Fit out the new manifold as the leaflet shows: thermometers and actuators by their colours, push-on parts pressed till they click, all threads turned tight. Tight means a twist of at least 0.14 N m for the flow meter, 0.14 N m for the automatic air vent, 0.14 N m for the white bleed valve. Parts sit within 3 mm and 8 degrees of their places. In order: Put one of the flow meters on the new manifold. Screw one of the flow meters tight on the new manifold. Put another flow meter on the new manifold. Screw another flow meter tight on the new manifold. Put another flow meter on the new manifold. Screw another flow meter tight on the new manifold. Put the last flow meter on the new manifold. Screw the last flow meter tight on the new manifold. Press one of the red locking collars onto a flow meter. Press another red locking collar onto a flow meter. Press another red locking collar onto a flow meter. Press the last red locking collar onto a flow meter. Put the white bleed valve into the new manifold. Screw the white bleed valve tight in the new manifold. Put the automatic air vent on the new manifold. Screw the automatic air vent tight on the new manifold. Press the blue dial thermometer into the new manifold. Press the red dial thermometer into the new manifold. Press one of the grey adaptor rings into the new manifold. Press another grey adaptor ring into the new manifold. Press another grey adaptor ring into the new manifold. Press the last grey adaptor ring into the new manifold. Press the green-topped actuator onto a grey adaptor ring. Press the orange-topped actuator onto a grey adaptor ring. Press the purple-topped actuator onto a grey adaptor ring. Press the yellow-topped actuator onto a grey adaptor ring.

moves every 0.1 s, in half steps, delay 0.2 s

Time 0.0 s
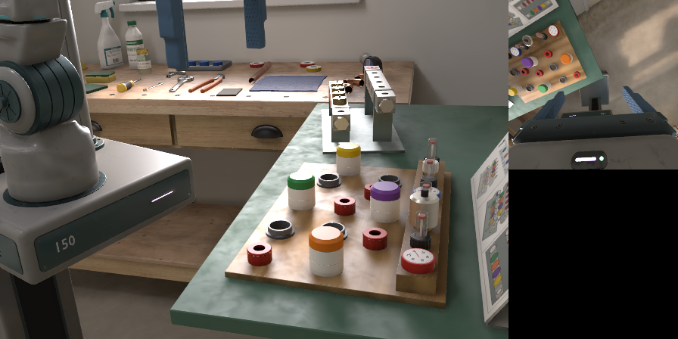C521 R493524389500600500439500421110e429451448

hold
R507500503500498500500
R517502505500492500500
R538516513500484500500
R561536520500474500460
R577552524500468500460
R580560526500466500460
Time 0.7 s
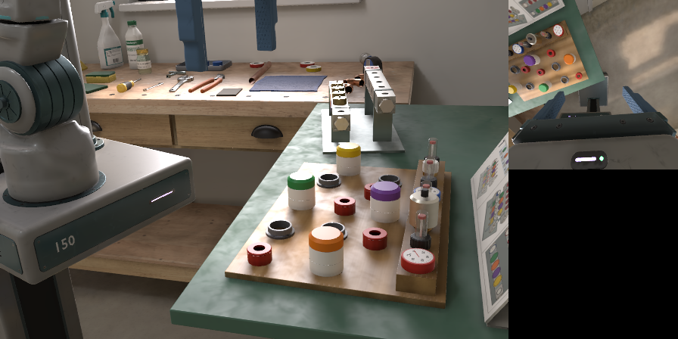C521 R500527391500600500448500415080e434452447

R580564526501466498467
R580566527501466498500
R578566527500468500500
R577566524498468499500
R573568523499470497500
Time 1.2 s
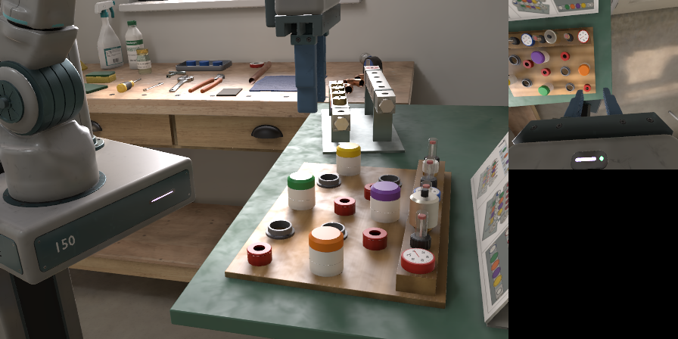C521 R521544398500600500476500403037e450458442

R570568524501470498500
R553560517500476500500
R535544510500486500500
R516524504501494498500
hold
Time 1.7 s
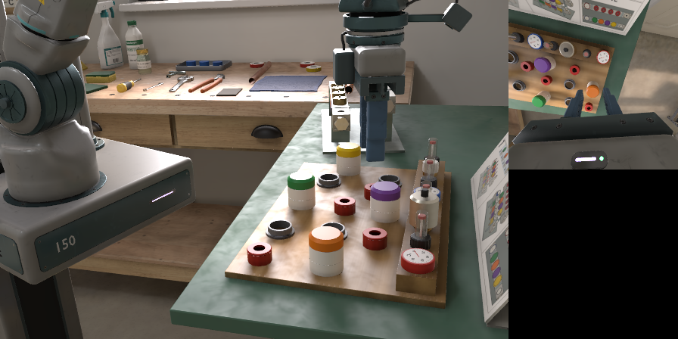C521 R536560403499600500498500400037e464466438

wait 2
R500500500
hold
B500500502
B500500507
B500500516
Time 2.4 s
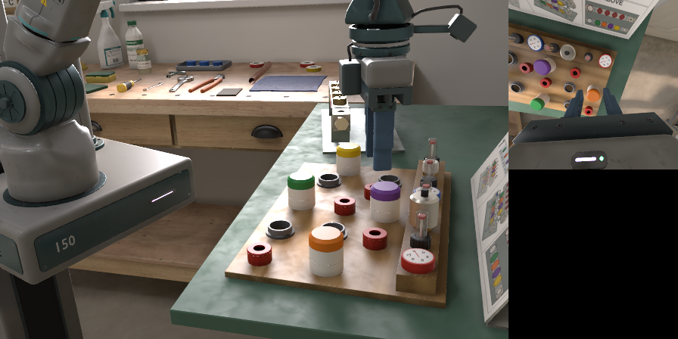C521 R537561403500600500499500400037e464466438

B500500525
R501498503 B500500533
B500500539
B500500546
R499500502 B500500552
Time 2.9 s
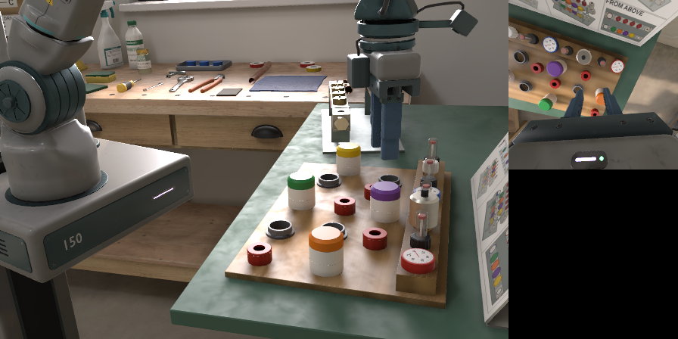C521 R542561416500600500508500400037e467466444

B500500558
B500500564
B500500570
R500500500500498500500 B500500575
B500500579
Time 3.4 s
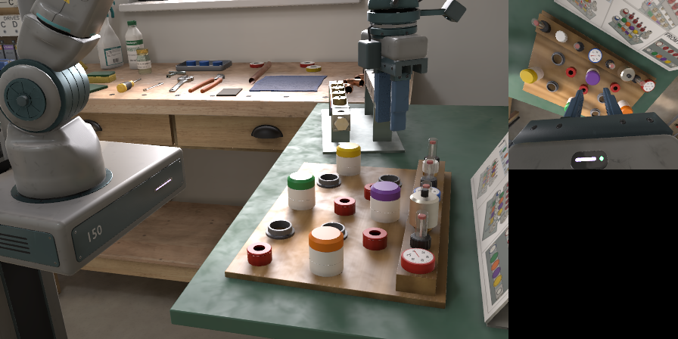C521 R550561447500600500529500404037e470466458

R499500502 B500500582
B500500585
B500500587
B500500588
B500500589
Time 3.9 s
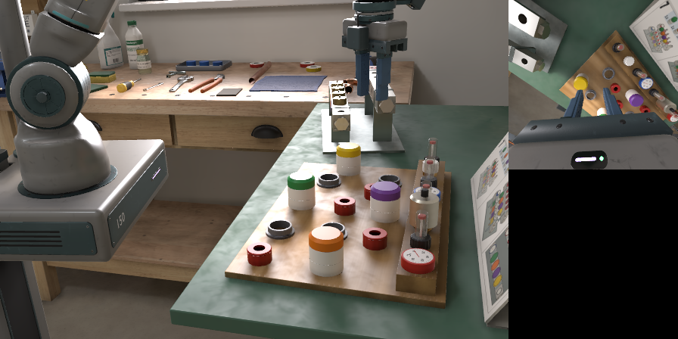C521 R550561492500600500557500417037e470466478

B500500589
B500500589
B500500587
B500500585
B500500581
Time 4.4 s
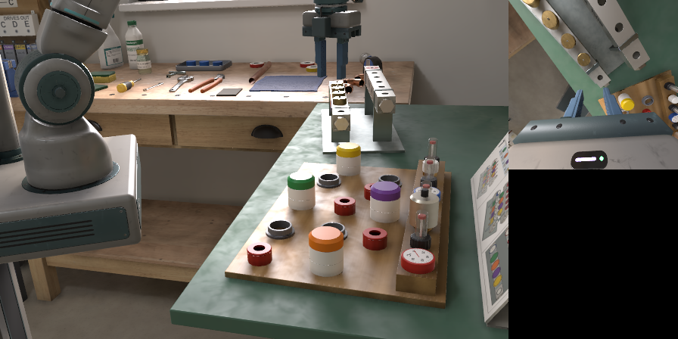C521 R535561536500600500579500439037e463466499

B500500578
B500500573
B500500569
B500500563
R503500499 B500500557
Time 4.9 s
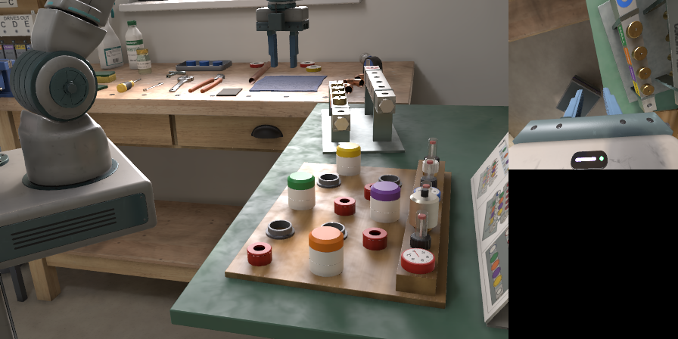C521 R511561570500600500593500463037e453466515

B500500550
B500500544
B500500537
B500500529
R501500498 B500500521
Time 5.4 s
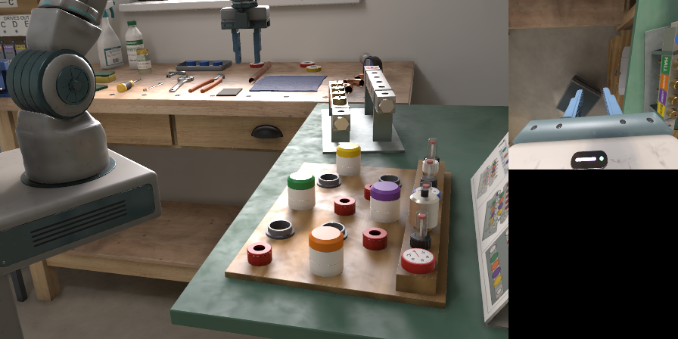C521 R492561588500600500598500480037e444466523

B500500513
R503500497500502500500
B501500497
B502500487
B505500475
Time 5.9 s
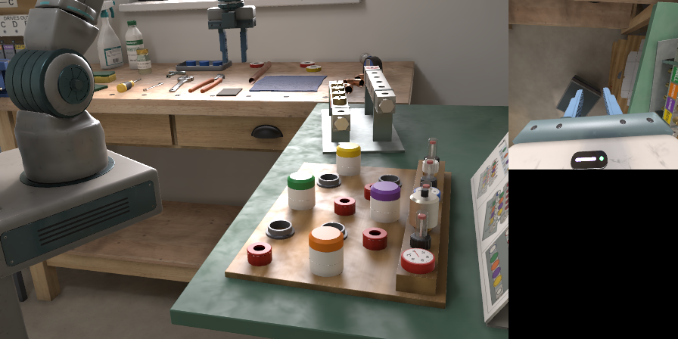C521 R487561591500600500599500483037e441466525

B507500463
R503500499 B509500454
R503500499 B510500446
B512499439
R503500499 B513499432
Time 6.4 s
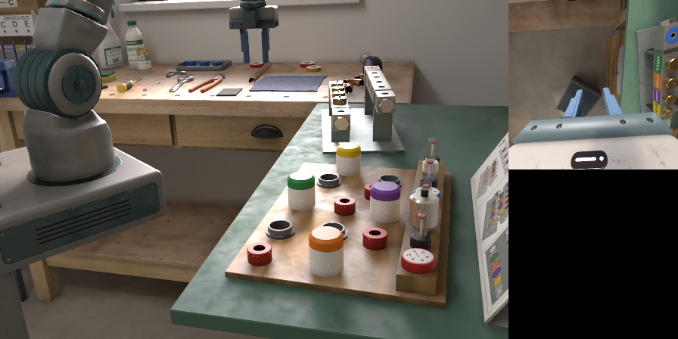C521 R505561581500600500596500471037e451466521

R503500499 B514499426
B515499421
B516499417
B516499415
R501500498 B516498414
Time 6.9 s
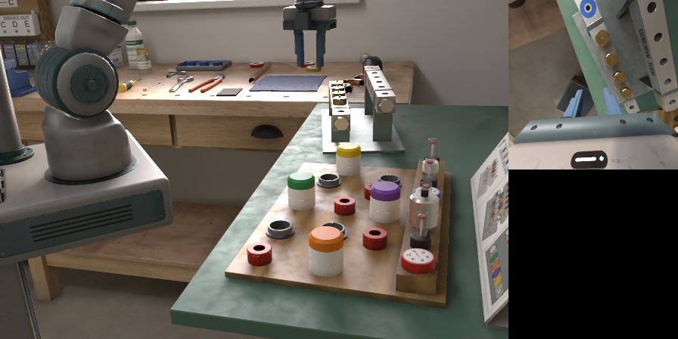C521 R538561554500600500585500447037e470466511

B516498414
B516498417
B516499422
B515499427
B513499432
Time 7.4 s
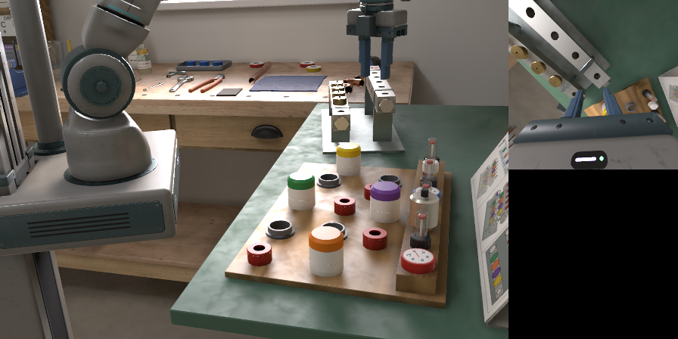C521 R564561514500600500565500424037e486466493

B512499438
R499498502 B510499446
B509499456
B507499465
R499500502 B505499476
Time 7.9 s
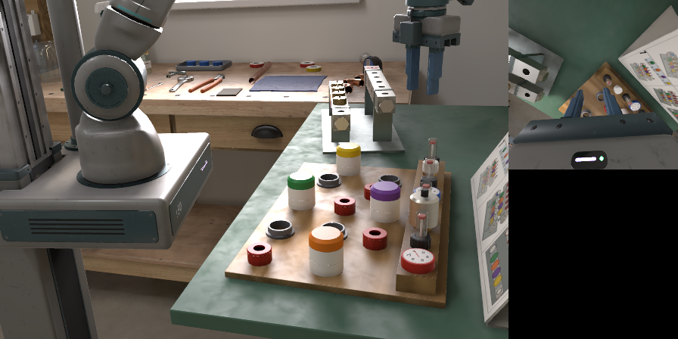C521 R575561483500600500547500412037e495466479

R499500502 B502499486
R499500504
hold
hold
hold
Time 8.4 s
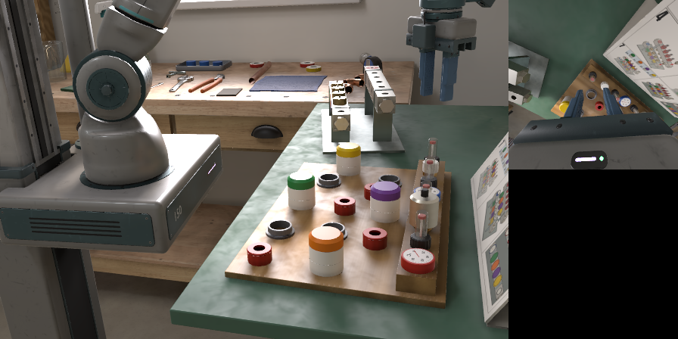C521 R576561476500600500543500410037e496466475

hold
R499512502 B500500500
R501528503
R501550503
R499568502
R497580501
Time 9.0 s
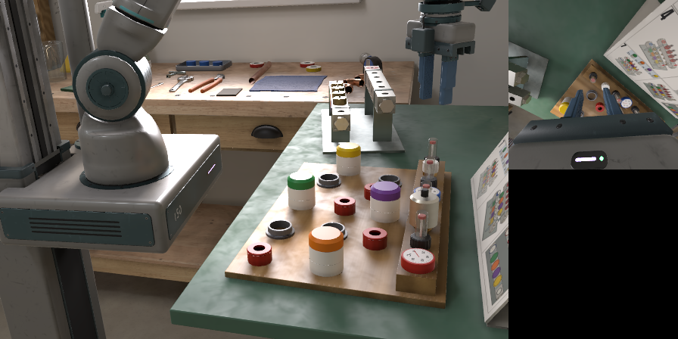C521 R577565476500600500543500410037e498468476

R500580500
R501578498
R501570498
R500554500
R500534500
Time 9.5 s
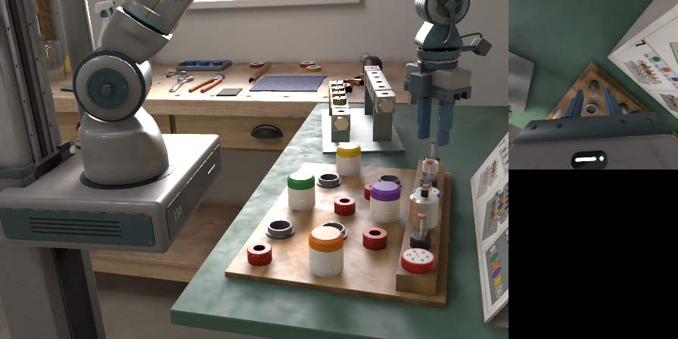C521 R577585476500600500543500410037e506474476

R500516500
hold
hold
hold
R500500500500500500463
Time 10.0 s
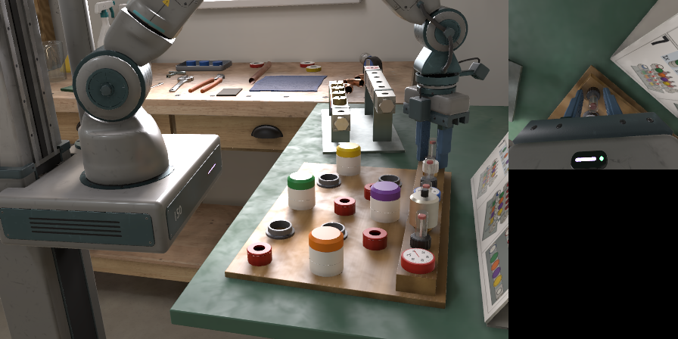C521 R577591476500600500543500410037e508476476

hold
hold
hold
R500492500
R500480500
R499462502
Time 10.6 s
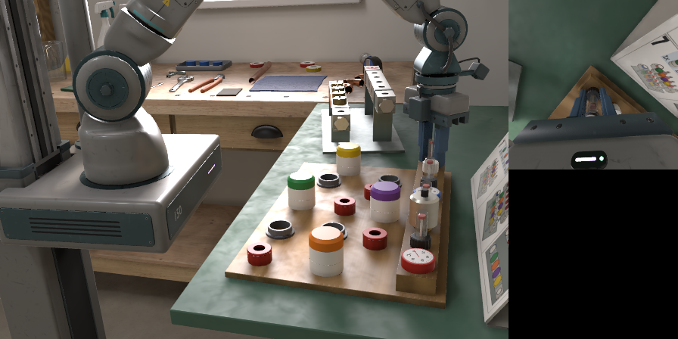C521 R577591476500600500543500410024e508476476

R499444504500498500500
R497428525500486500500
R495420556500470500500
R494422586498456499500
R493430605498446499500
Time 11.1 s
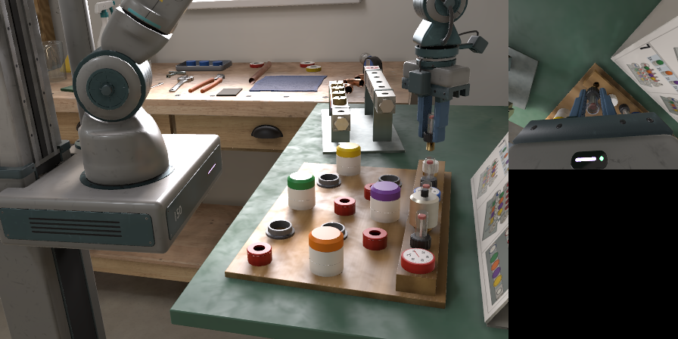C521 R576576482500600500552500414024e501470477

R490442612500442500500
R490452617502440501500
R489458620500438500500
R490464623500436500500
R490468623500436500500
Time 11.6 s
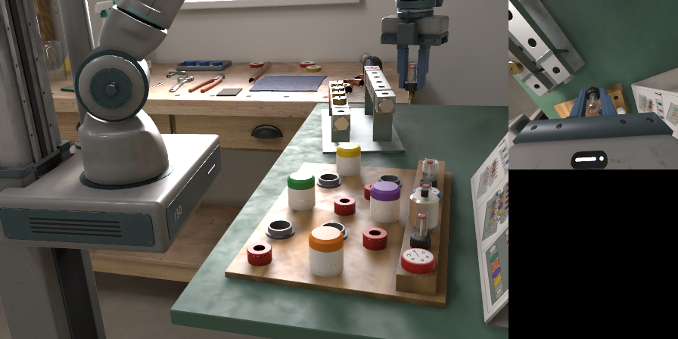C521 R574561511500600500587500451024e497468484

R492472624500436500500
R491478626500434500500
R490482627500434500500
R489488625502434501500
R489494625502434501500
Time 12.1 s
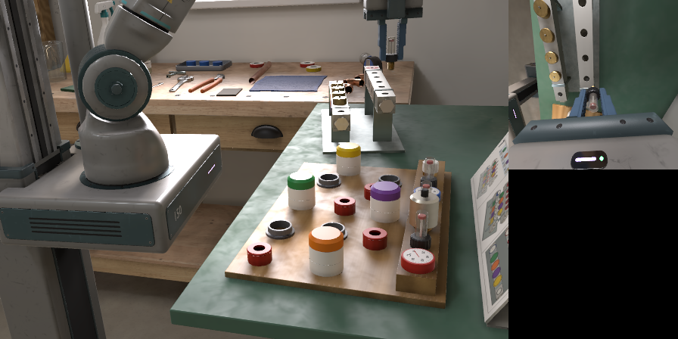C521 R571554543500600499600500509024e501473495

R491504619501438498500
R492516611501444498500
R494526586500456500500
R495530550502474501500
R499524519502488501500
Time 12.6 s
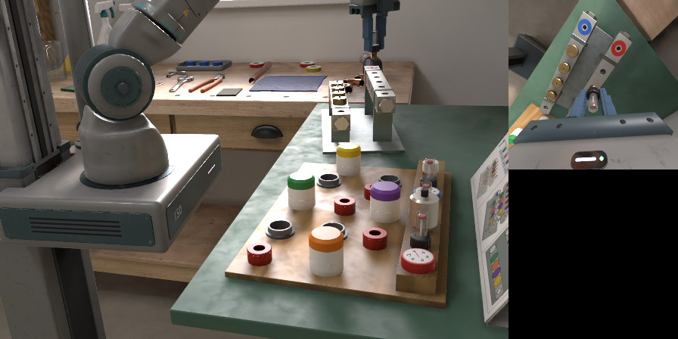C521 R568556573500600499582500558024e507487510

R499510504
hold
hold
hold
hold
hold
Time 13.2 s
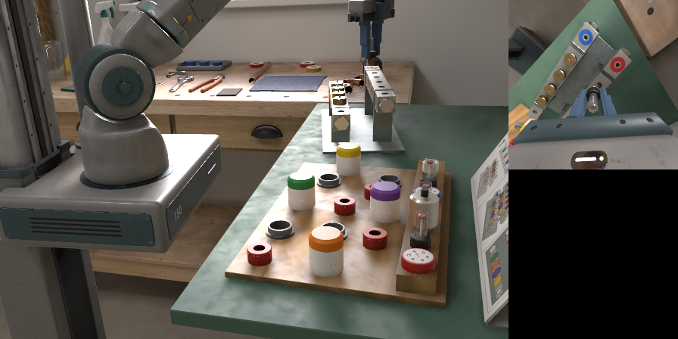C521 R568560575500600500579500562024e508489512

R500500500
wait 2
R506506502501504498500
R511514504501506498500
R514520508498508499500
R514524508498508499500
R509524506500506500500
R504524501
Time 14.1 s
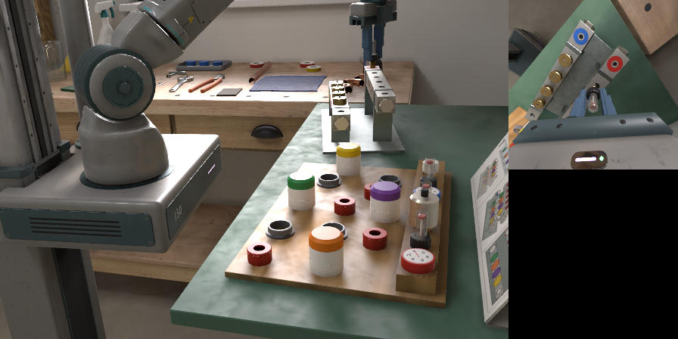C521 R570563577500600500581500558024e510492514

R503520499
R501518498
hold
hold
hold
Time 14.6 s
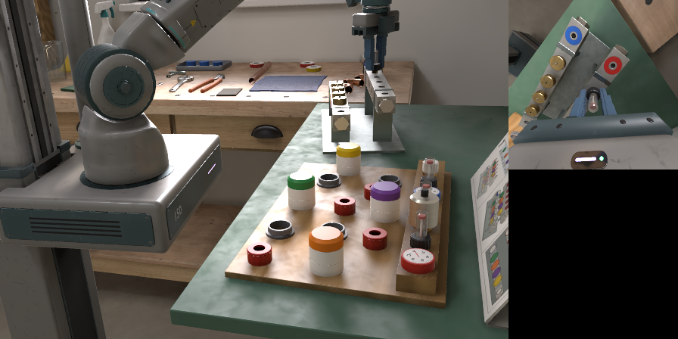C521 R571568577500600500582500557024e511494515

R500502500500522500500
R500502500500550500500
R500502500500580500500
R500504500500600500500
R500504500500610500500
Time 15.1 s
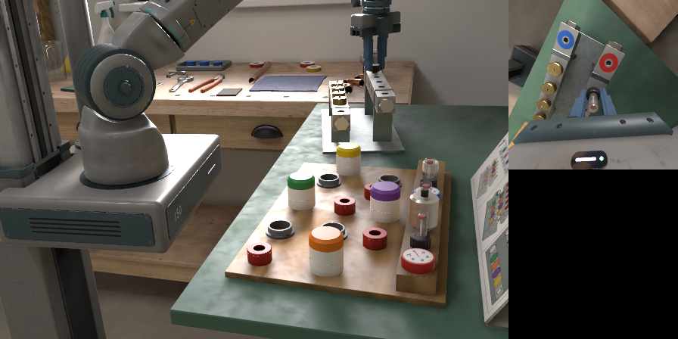C521 R571568577500600500596500528024e510494516

R500504500500614500500
R500504500500614500500
R500504500500614500500
R500504500500614500500
R500504500500614500500
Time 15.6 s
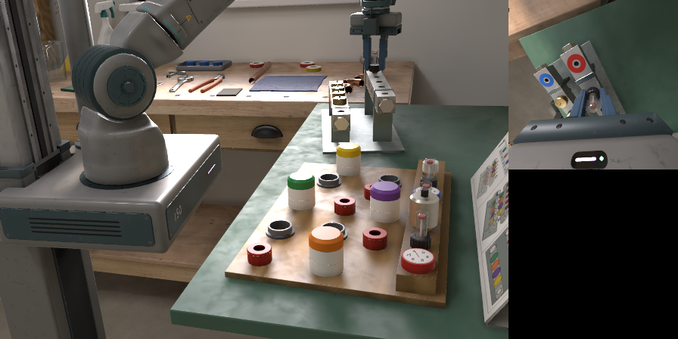C521 R571568577500600500576500435024e506493520

R500504500500614500500
R500504500500614500500e482500523
R500504500500616500500
R500504500500616500500
R500504500502614501500
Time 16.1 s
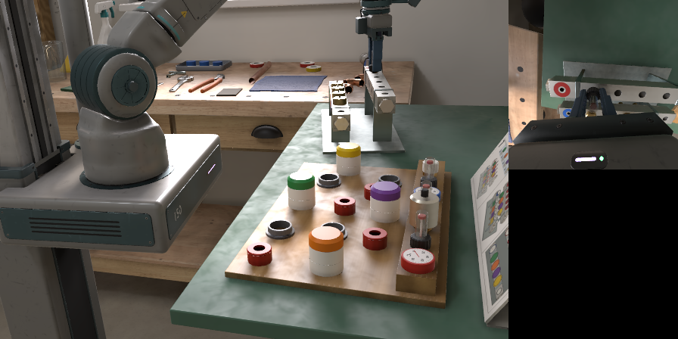C521 R571568577501600499485500401024e502493525

R500504500500614500500
R500504500500614500500
R500504500502614501500
R500504500500614500500
R500504500500612500500
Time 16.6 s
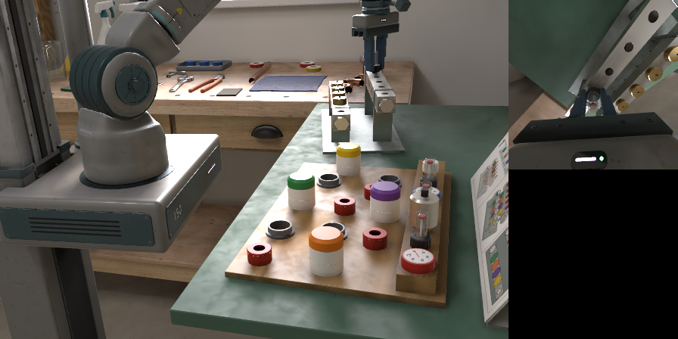C521 R571568577500600500408500460024e499493529

R500504500500592500500
R500504500500566500510
R500504500500534500509
R500504500500504500500
R500500500500474500500
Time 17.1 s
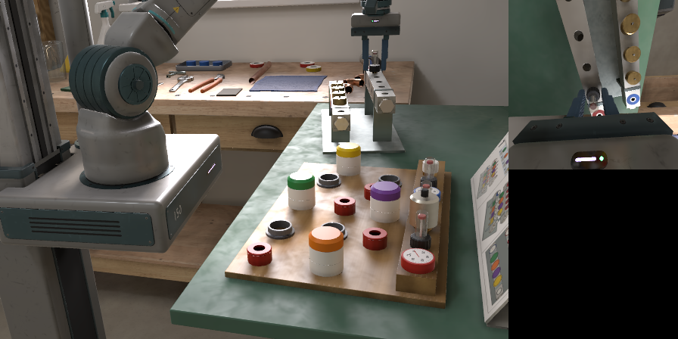C521 R571569577500600500404500528033e497494532

R500498500500450500500
R500500500500422500500
R500500500500400500500
R500498500500388500500
R500498500500386500500
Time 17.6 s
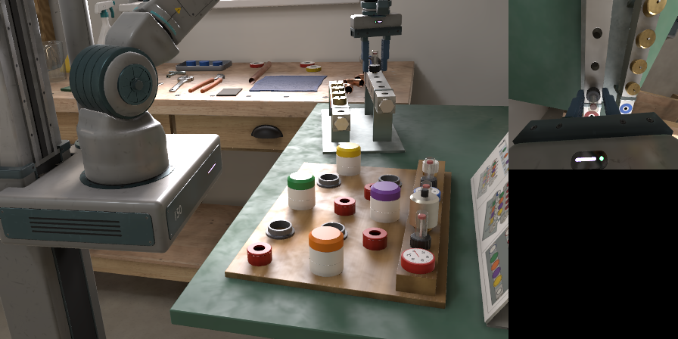C521 R571569577500600499403500476033e499494530

R500498500500386500500
R498498499500386500500
R498498499502386501500
R501500498500386500500
R501500498500386500500
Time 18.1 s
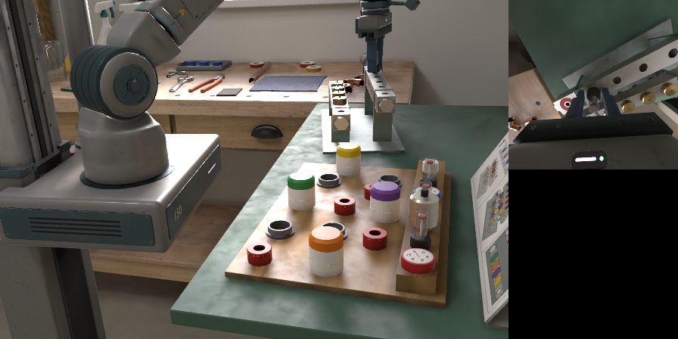C521 R571568577500600500470500405033e502492525

R500500500500386500500
R500500500500386500500
R500500500500386500500
R500500500500386500500
R498498499500386500500
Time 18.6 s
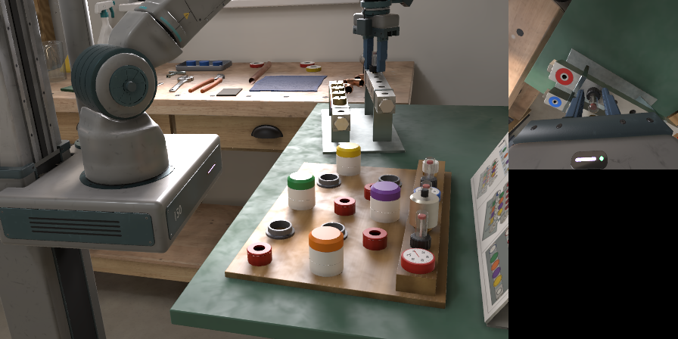C521 R571569577500600500566500425033e506493521

R501498498500386500500
R501500498500386500500
R500500500500386500500
R498498499501390498500
R500498500501408498500
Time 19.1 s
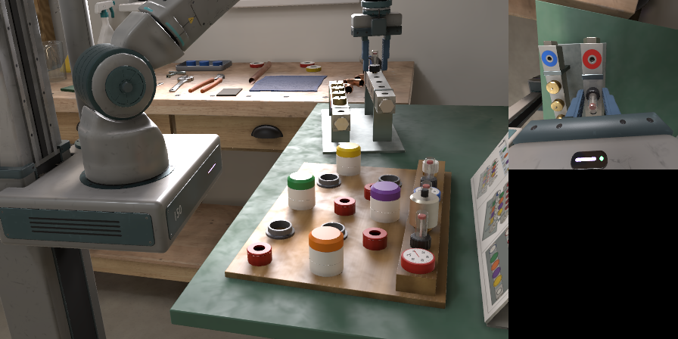C521 R571569577500600500599500517033e509494516

R501500498500432500500
R500500500500464500500
R500500500500488500500
R498500499500498500500
R500500500500500500488
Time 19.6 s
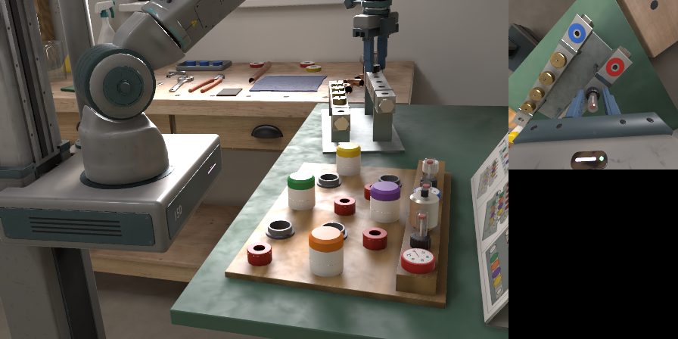C521 R571568577500600500577500563033e511494514

R500500500
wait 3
R500500500500500500496
hold
hold
R500500500500522500500
R500500500500550500500
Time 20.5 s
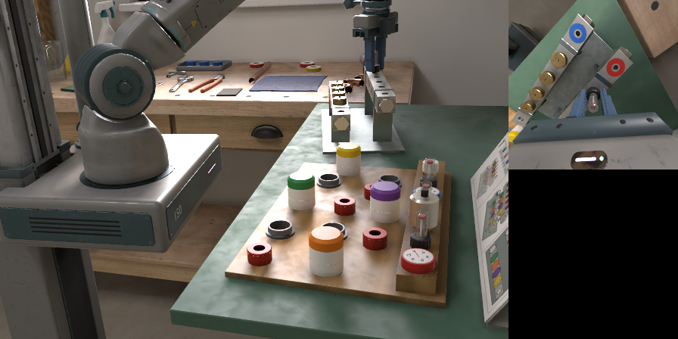C521 R571568577500600500577500563025e511494514

R500500500500580500500
R500500500500602500500
R500500500500612500500
R500500500500616500500
R500500500500616500500
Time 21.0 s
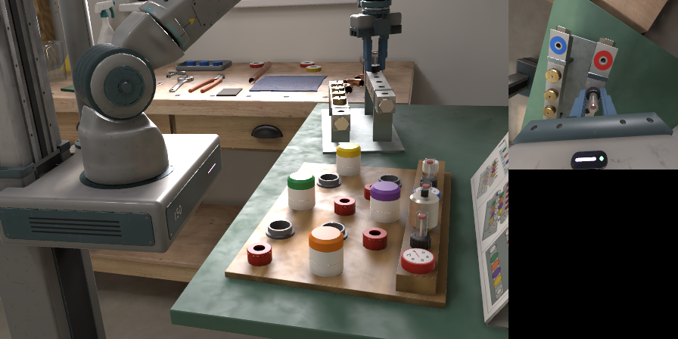C521 R571569577500600500600500507025e508493517

R500500500500616500500e482498523
R500500500500614500500
R500500500500614500500
R500500500502616501500
R500500500502616501500
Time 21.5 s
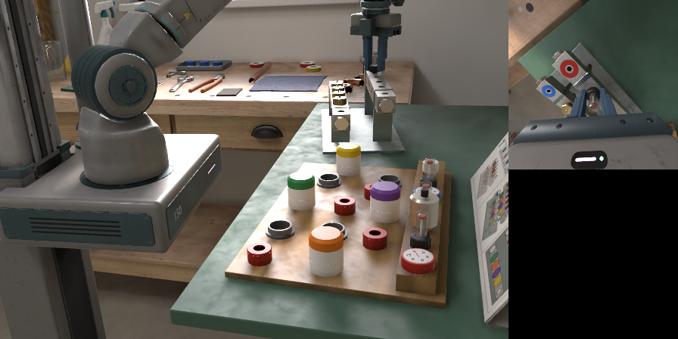C521 R571568577501600499557499418025e504492522

R500500500500616500500
R500500500500616500500
R500502500502616501500
R500502500500614500500
R500502500500614500500
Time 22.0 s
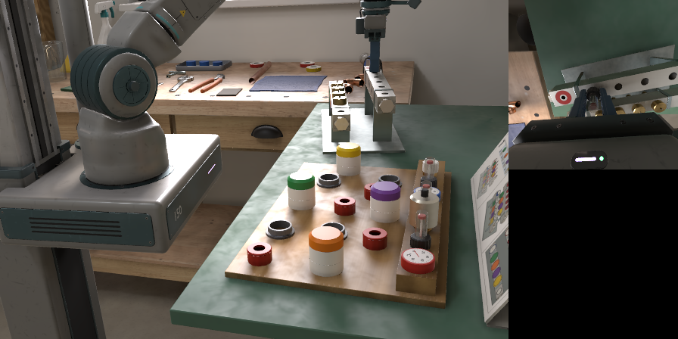C521 R571568577500600500458500409025e501493526

R500502500500616500500
R500502500500616500500
R500502500500612500500
R500502500500592500500
R500502500500566500510
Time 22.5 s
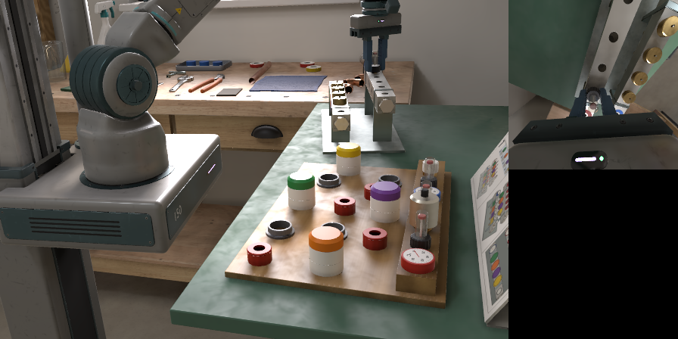C521 R571568577500600500401500489025e498494531

R500502500500534500508
R500500500500504500500
R501498498500474500500
R501498498500450500500
R500500500500420500500
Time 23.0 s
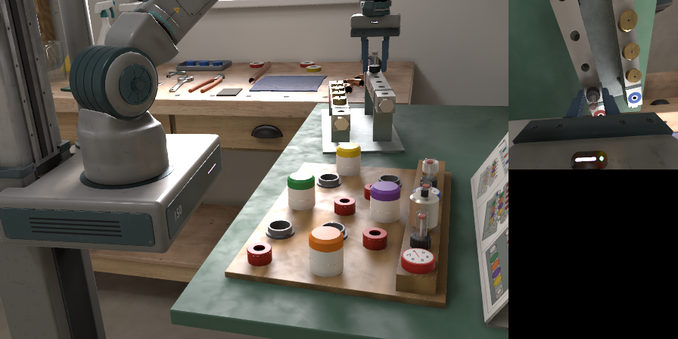C521 R571569577500600500403500526033e497494532

R500500500500398500500
R501498498500388500500
R500498500500386500500
R500498500500386500500
R498498499500386500500
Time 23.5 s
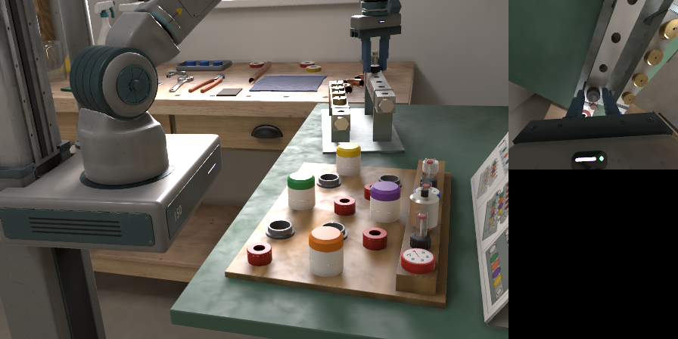C521 R571569577500600499415500448033e500493528

R498498499500386500500
R500500500500386500500
R500500500500386500500
R501500498500386500500
R501498498500386500500
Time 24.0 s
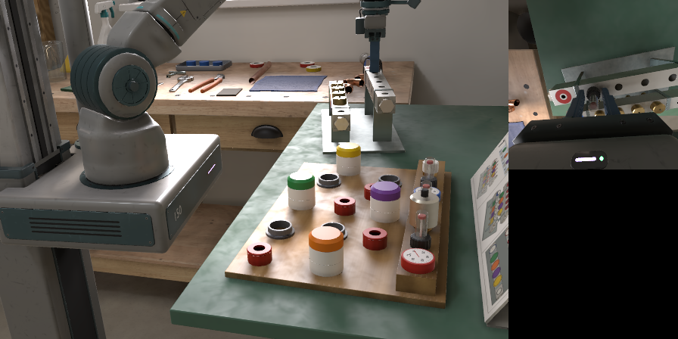C521 R571569577501600499500499400033e503493523

R500500500500386500500
R500500500500386500500
R498500499500386500500e509502488
R501500498500386500500
R500500500500386500500
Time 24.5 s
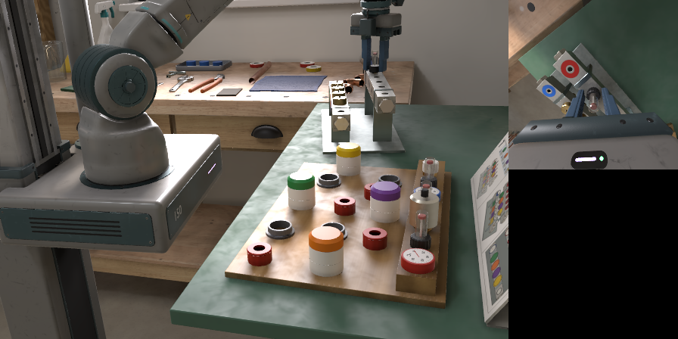C521 R571568577500600500585500448033e507493519

R500498500500386500500
R498498499500388500500
R501498498500408500500
R501500498500434500500
R500500500501464498500
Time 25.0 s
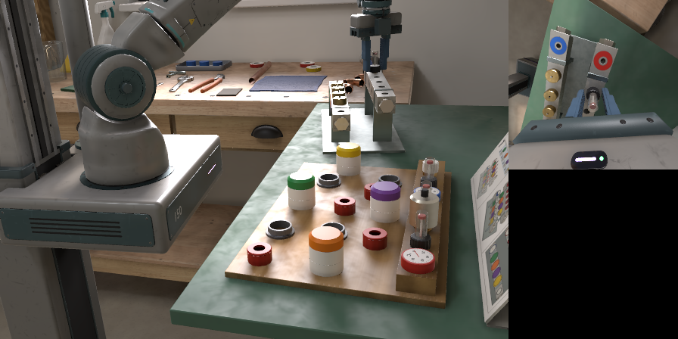C521 R571568577500600500590500544033e510494515

hold
R500498500500498500500
R500500500500500500489
hold
hold
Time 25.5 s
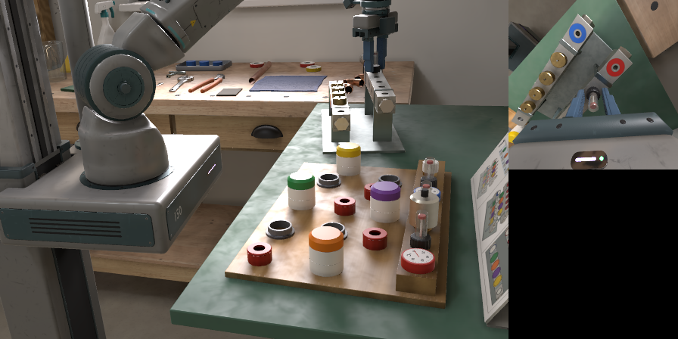C521 R571568577500600500577500564031e511494515

hold
R500500500500500500496
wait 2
R500500500500524500500
R500500500500550500500
R499500502500580500500
R499500502500602500500
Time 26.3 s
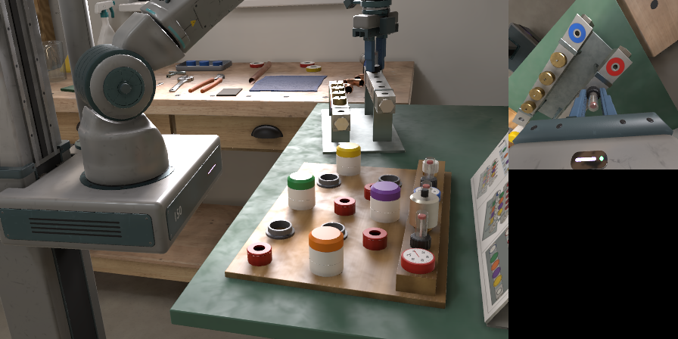C521 R571568577501600500584500555024e510494515

R499500502500612500500
R499500502502614501500
R499500502502616501500
R502500501500616500500
R502500501500616500500
